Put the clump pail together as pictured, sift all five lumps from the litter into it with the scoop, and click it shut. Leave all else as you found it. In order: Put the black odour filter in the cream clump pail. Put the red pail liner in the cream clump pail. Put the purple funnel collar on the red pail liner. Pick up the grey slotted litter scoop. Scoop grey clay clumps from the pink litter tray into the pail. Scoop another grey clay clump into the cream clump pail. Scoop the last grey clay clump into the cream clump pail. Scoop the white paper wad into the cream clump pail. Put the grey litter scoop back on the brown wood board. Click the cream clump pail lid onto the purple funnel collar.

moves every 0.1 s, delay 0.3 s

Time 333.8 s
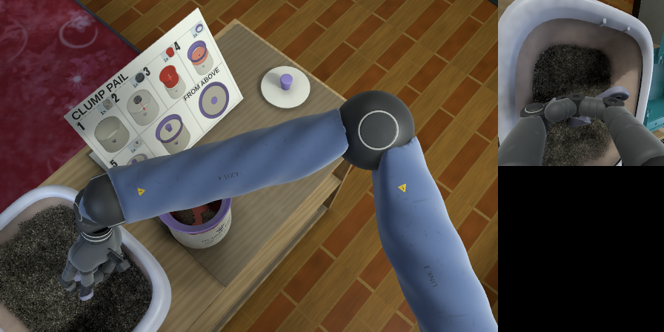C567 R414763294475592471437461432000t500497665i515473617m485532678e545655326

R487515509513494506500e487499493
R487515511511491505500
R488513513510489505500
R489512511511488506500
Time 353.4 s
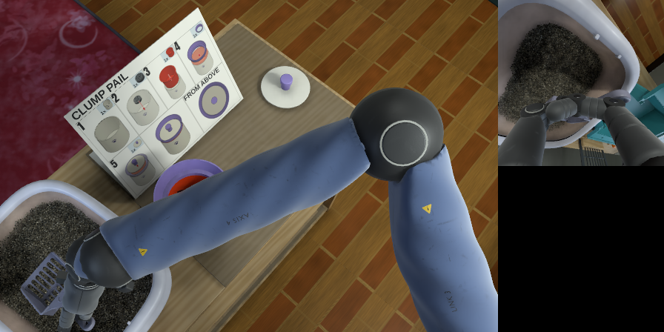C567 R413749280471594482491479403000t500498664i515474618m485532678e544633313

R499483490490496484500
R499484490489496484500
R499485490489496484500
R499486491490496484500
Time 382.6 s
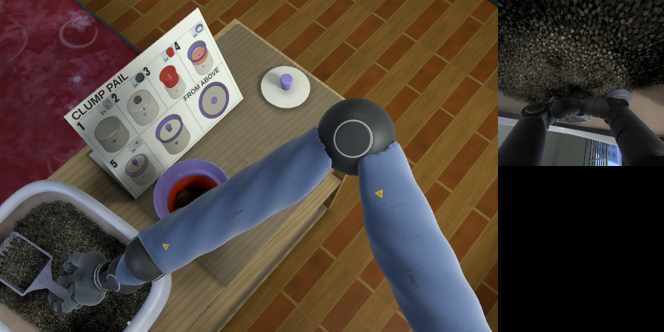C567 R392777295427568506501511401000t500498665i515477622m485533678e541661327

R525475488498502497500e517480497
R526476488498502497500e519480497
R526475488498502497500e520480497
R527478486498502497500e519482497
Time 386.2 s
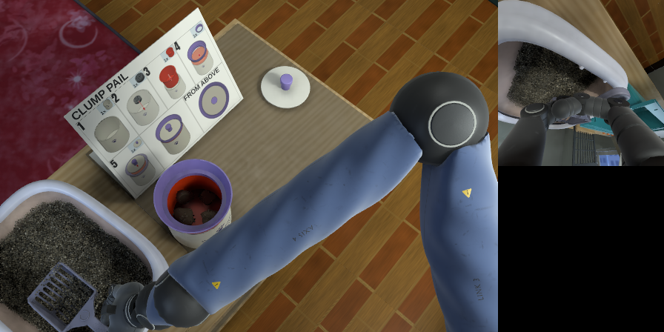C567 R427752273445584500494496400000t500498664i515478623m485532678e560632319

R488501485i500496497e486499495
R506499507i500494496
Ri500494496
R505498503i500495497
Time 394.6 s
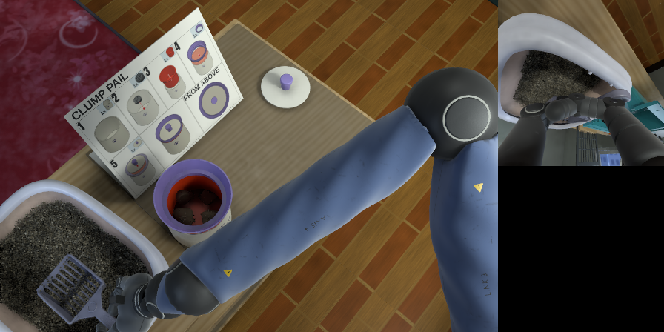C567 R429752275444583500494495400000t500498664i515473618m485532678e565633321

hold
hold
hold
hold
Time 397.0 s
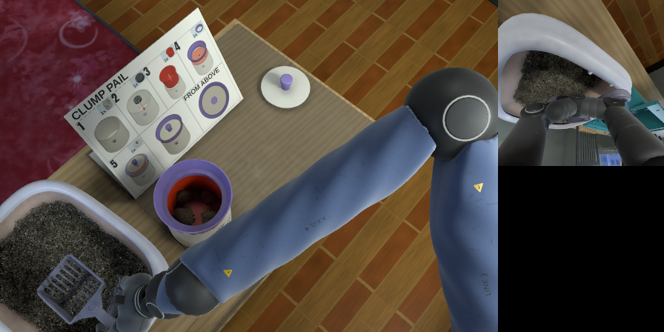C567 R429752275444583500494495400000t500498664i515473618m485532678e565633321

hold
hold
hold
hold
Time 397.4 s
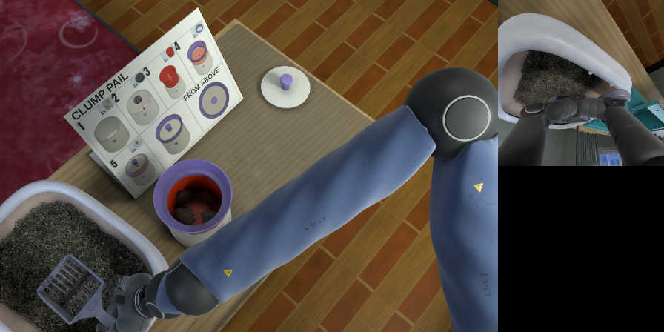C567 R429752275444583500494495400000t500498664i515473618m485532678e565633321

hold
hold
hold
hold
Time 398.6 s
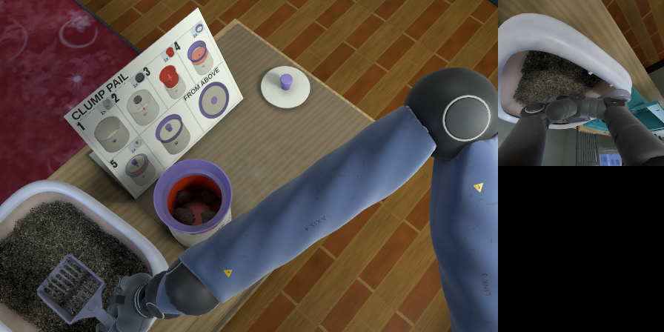C567 R429752275444583500494495400000t500498664i515473618m485532678e565633321

hold
hold
hold
hold
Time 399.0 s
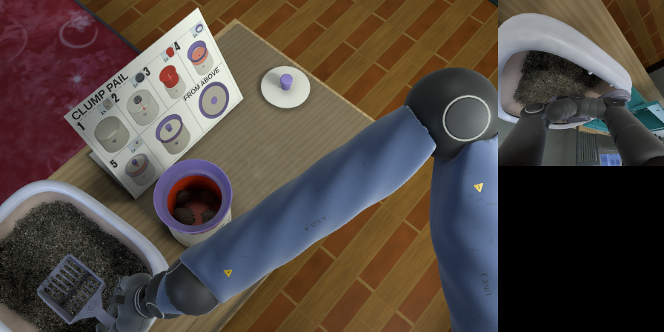C567 R429752275444583500494495400000t500498664i515473618m485532678e565633321

hold
hold
hold
hold
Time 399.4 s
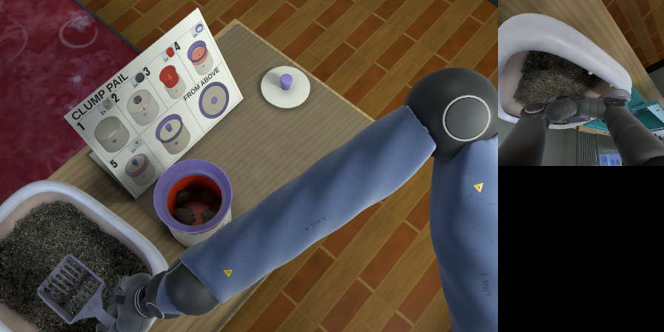C567 R429752275444583500494495400000t500498664i515473618m485532678e565633321

hold
R493493506495501494500
R486488513491502489500
R482485517489503486500
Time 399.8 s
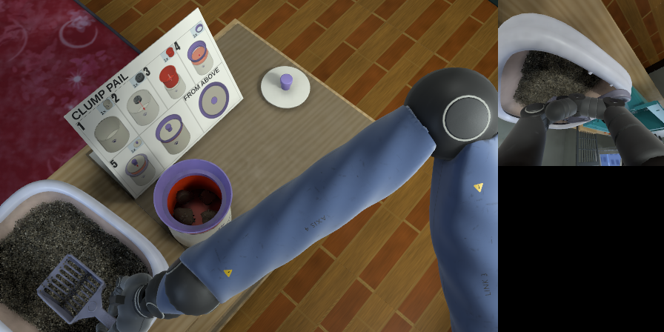C567 R429752275444583500494495400000t500498664i515473618m485532678e565633321

R482486517488503486500e481502495
R483485517488502486500
R483486517488502486500
R483486517489503486500
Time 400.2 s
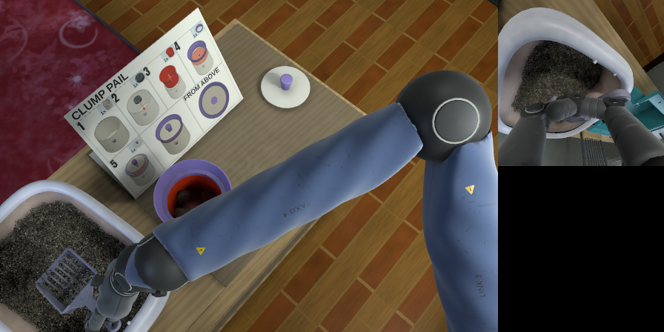C567 R424748281457590490489483402000t500498664i515473618m485532678e562633320

R482487517489503485500
R483487517489502486500
R483487516488502486500
R483488517488503486500
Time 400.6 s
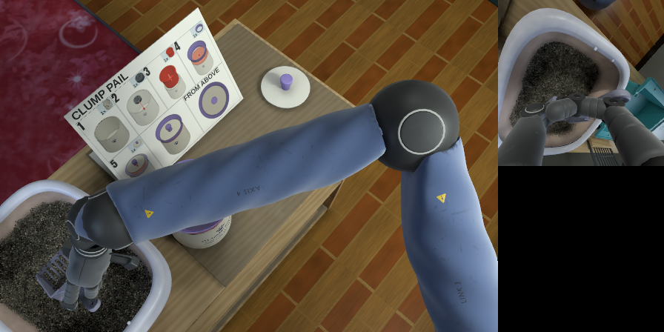C567 R418743289475593475480469407000t500498664i515473618m485532678e552634318

R483490516489503486500
R485495513491502489500
R487503509494501492500
R493518505498501496500
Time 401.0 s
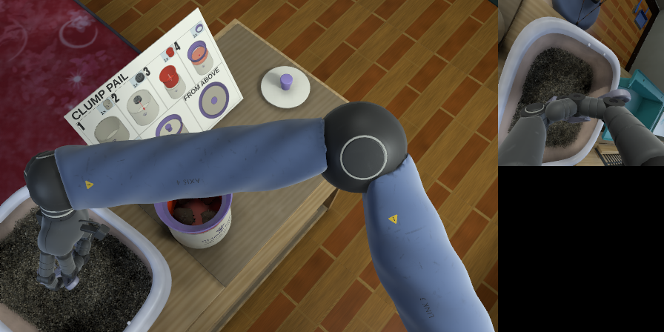C567 R410737297495590456468457416000t500498664i515473618m485532678e530638309

R496528501501500500500
R499531500504500503500
R500529498506500505500e509513515
R501526497507501507500e513511517
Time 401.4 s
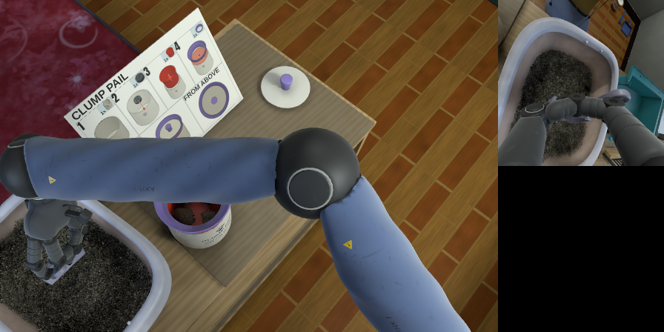C567 R407744300500588452464455418000t500498664i515473618m485532678e521643306

R501524495507501507500e514511517
R501524496507501508500e514511517
R500524496508500508500e513511515
R500523497509500510500e515509515
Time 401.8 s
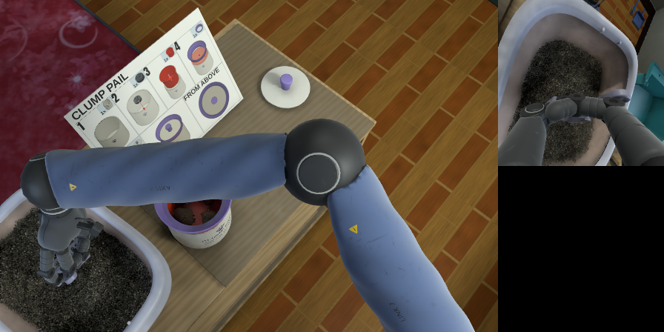C567 R407756299493591459467459415000t500498664i515473618m485532678e526648312

R499523496510500511500
R497520498511500512500
R495518500511500511500
R491514504509500509500
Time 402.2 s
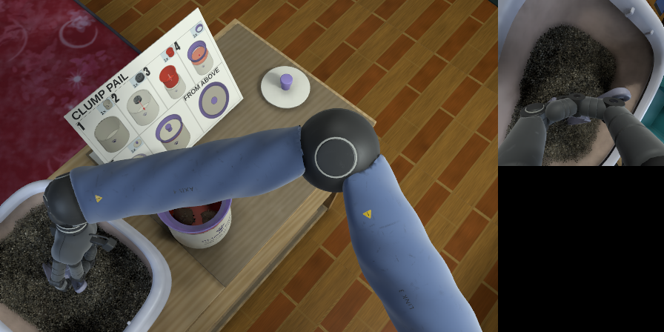C567 R407765299483594469472465411000t500498664i515473618m485532678e531650316

R488512507507500507500
R486510510505500506500
R487509509506499507500
R493507505509500509500
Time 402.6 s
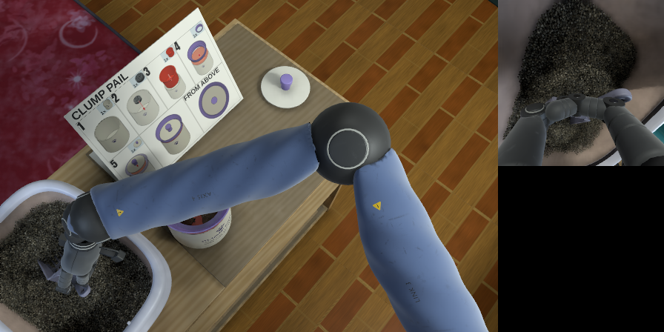C567 R404772300470594482477475406000t500498664i515473618m485532678e535652320

R499506499512500512500e510499505
R501506496513501514500e511499506
R500507496513501515500i500503502e509503506
R499509496513501514500i500505503
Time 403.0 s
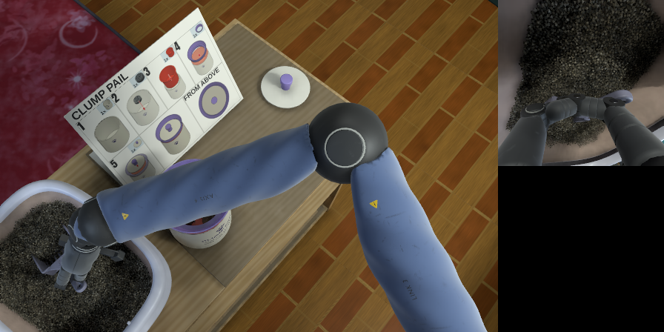C567 R400777303458591494480484403000t500498664i515473618m485532678e537653322

R499510496514501514500i500506504
R497508497514502515500i500506504
R496504498513502515500
R497495497511502511500i500501502e496504500
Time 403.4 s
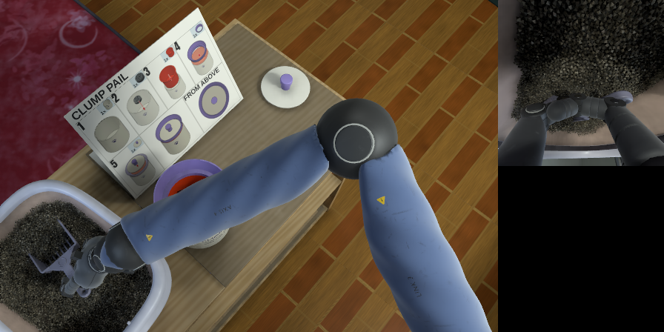C567 R399781303442581510481499402000t500499664i515476619m485533679e539654323

R498487494508501508500e496496496
R500479489504501504500e500489495
R504475486500500500500e505486496
R509472485499498499500e511483497
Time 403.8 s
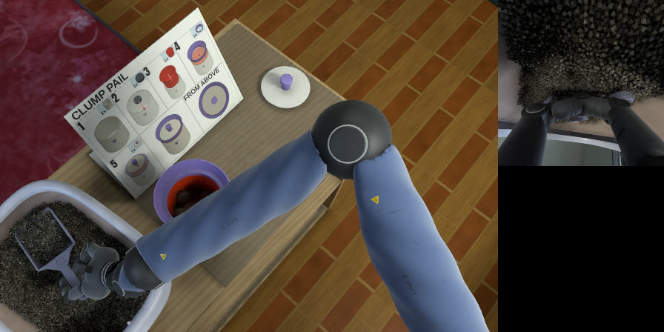C567 R397780302431569523478510403000t500499664i515478621m485533679e538655323

R513473485498497498500e516483499
R518473485498495498500e521483501
R521474484498494497500
R523474483498493498500
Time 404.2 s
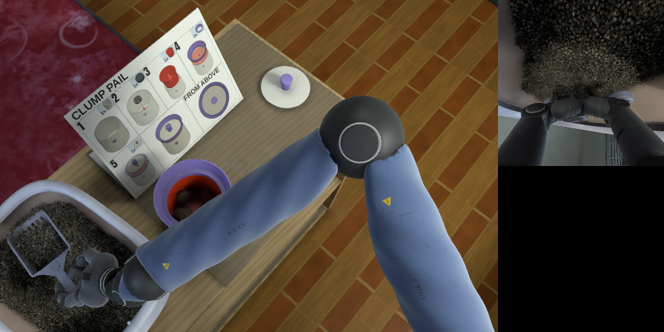C567 R400770297431570521480509402000t500499664i515478621m485533679e542647321

R523476483498493498500
R524478483498494498500e525486501
R525480481499496497500
R526484478499497498500
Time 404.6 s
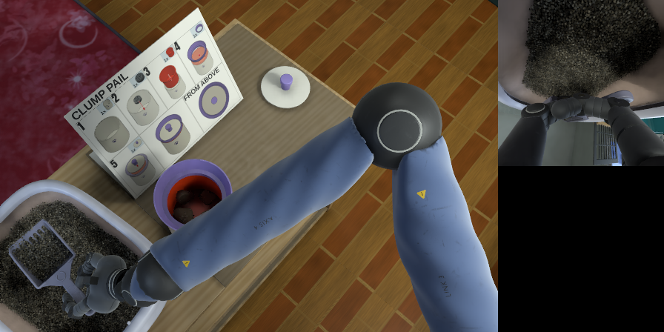C567 R408761291432572513488507401000t500499664i515478621m485533679e550642322

R528488478
R529491479499499499500e518491499
R527492479e514489496
R516494485
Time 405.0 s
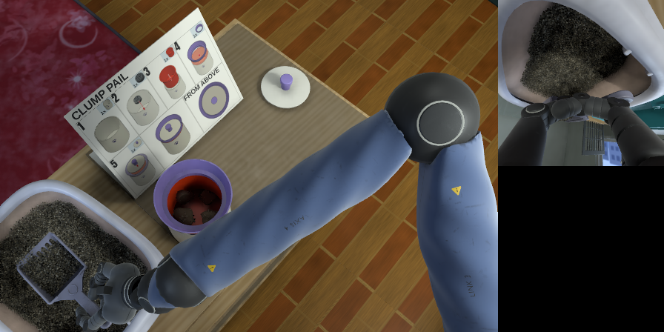C567 R421753282434574508493505400000t500499664i515478621m485533679e562634321

R506497494
R500499499
hold
hold
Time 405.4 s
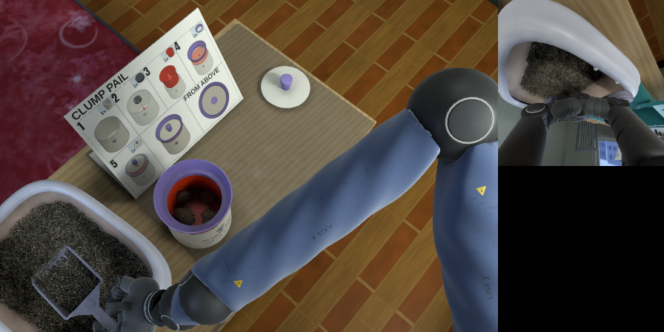C567 R428751276434575507494504400000t500499664i515478621m485533679e565631320

hold
R499498497
R493498489
R490499485
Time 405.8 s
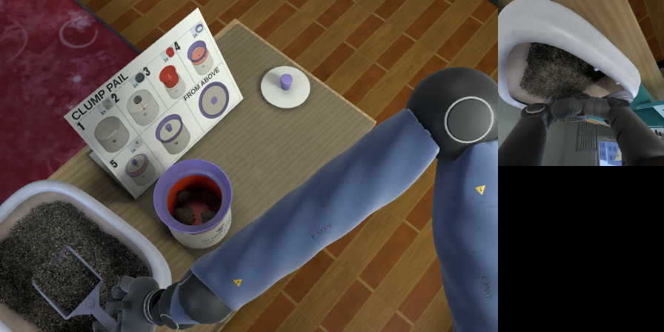C567 R428751276435575507494504400000t500499664i515478621m485533679e565631320

R506499507500500500500e511504506
R523498529499500499500e538508517
R509497507498500498500e511503505
R479499465497500496500e461494483
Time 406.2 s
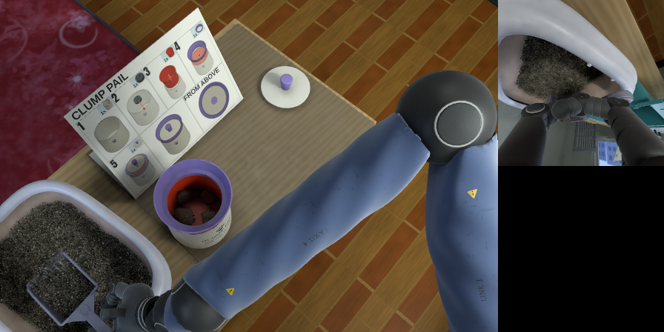C567 R425752273435575507494504400000t500499664i515478621m485533679e562630318

R482501472497500495500e471496488
R516500519497500495500i500494496e528506513
R530497534497500496500e542510520
R501497494497500497500i500494497e492502498
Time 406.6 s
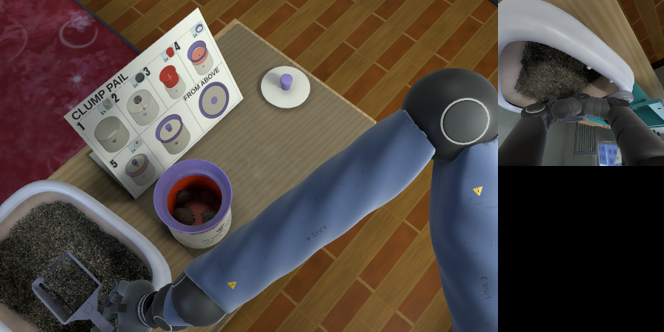C567 R425752271438579504494500400000t500499664i515478621m485533679e562630318

R473500461498500497500i500495497e456495482
R491501488i500498498e490500497
R524499533500500499500i500500498e542509519
R518497519e524507513
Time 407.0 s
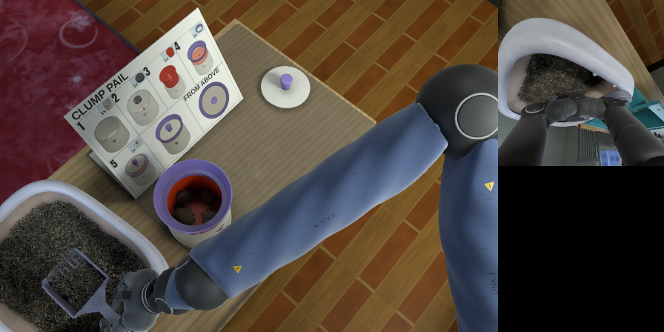C567 R427752272443583500494496400000t500498664i515472619m485532678e560629317

R482498471e467499488
R479500472e470497489
R512500518i500504502e525506512
Ri500506503
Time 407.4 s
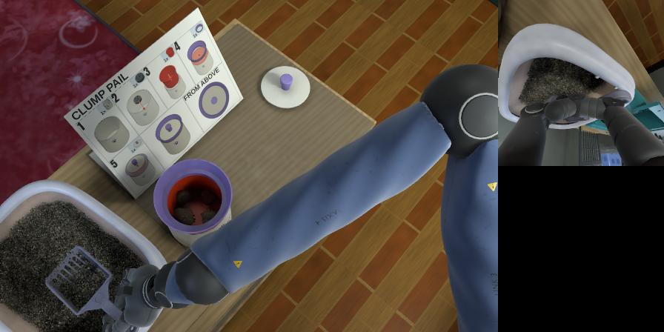C567 R431752277444583499494495400000t500498664i515472618m485532678e569631321

R499497493i500507502
R478500469i500506502e465497487
R487501484i500502501e486498494
R506499506i500497500e513503506
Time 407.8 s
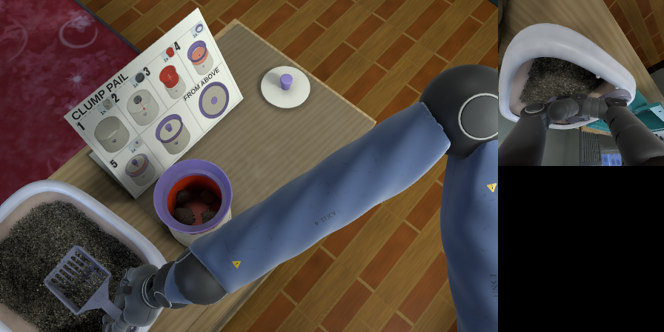C567 R433752279444583499494495400000t500498664i515476619m485532678e570630321

R511497510
hold
hold
hold
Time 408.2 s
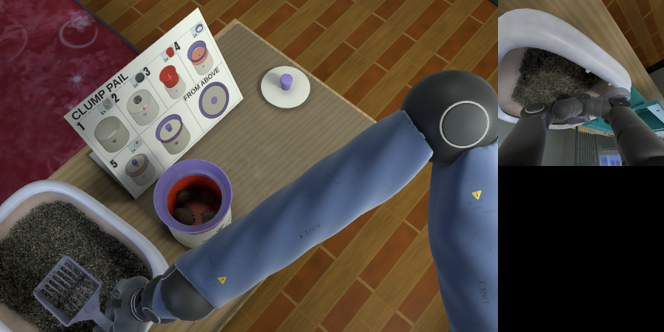C567 R429752275444583500494496400000t500498664i515478620m485532678e564630318

hold
hold
hold
Ri500498499
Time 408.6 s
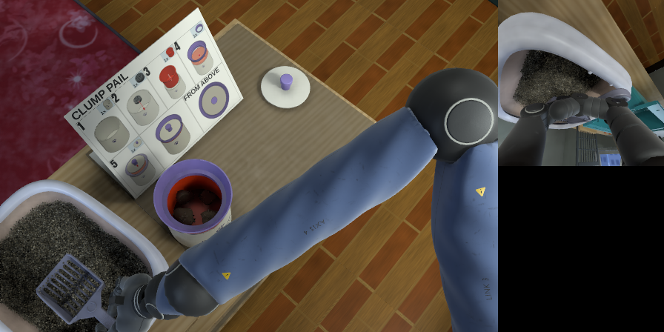C567 R429752275444583500494495400000t500498664i515476620m485532678e564630319

Ri500497498
Ri500496498
Ri500496498
Ri500498499
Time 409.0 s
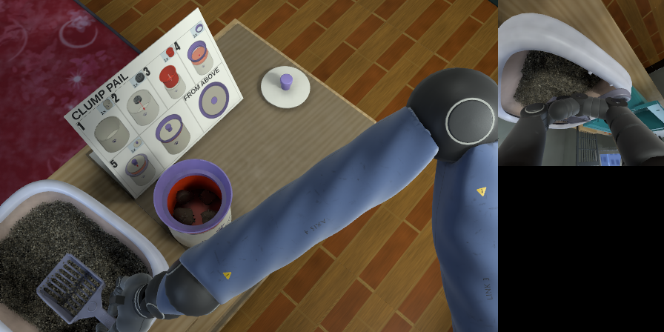C567 R429752275444583500494495400000t500498664i515475619m485532678e565630319

Ri500501500
hold
hold
hold
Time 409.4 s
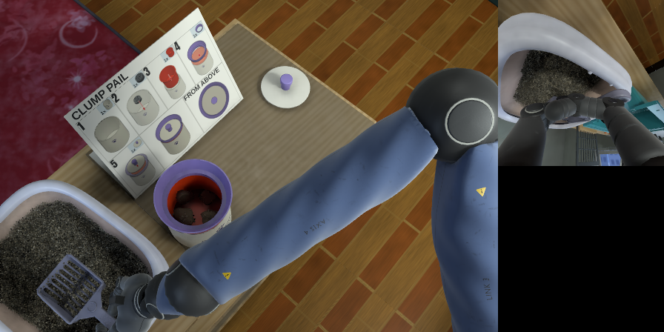C567 R429752275444583500494495400000t500498664i515472618m485532678e565630319

hold
hold
hold
hold
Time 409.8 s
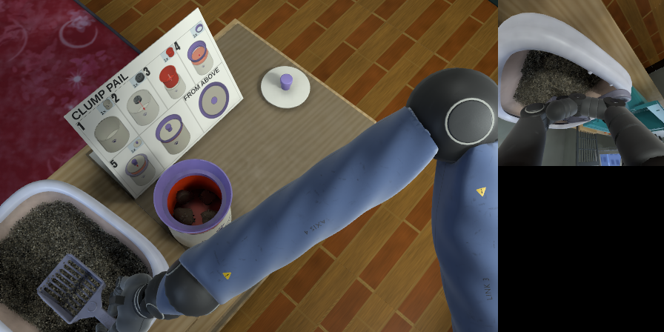C567 R429752275444583500494495400000t500498664i515474618m485532678e565630319

hold
hold
hold
hold
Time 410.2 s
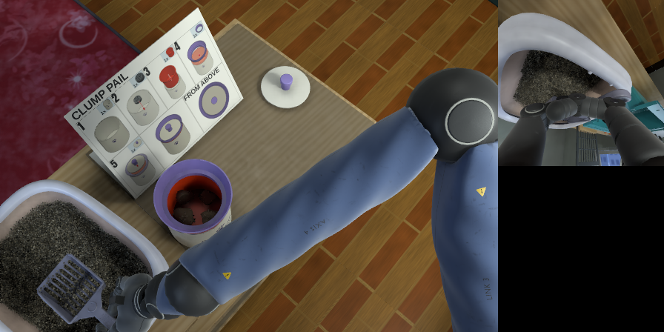C567 R429752275444583500494495400000t500498664i515474618m485532678e565630319

hold
hold
hold
hold
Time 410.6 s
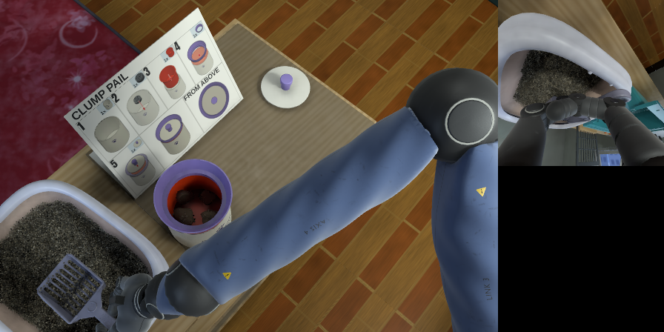C567 R429752275444583500494495400000t500498664i515474618m485532678e565630319

hold
hold
hold
hold
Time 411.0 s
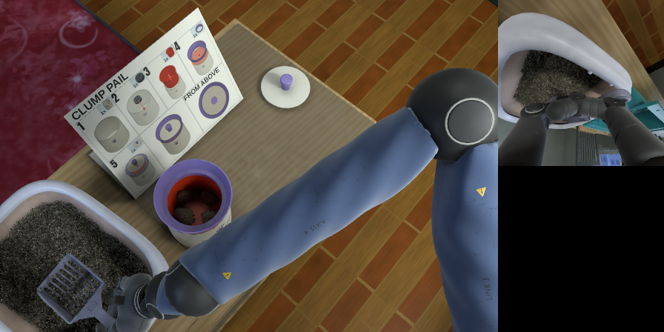C567 R429752275444583500494495400000t500498664i515474618m485532678e565630319

hold
hold
hold
hold
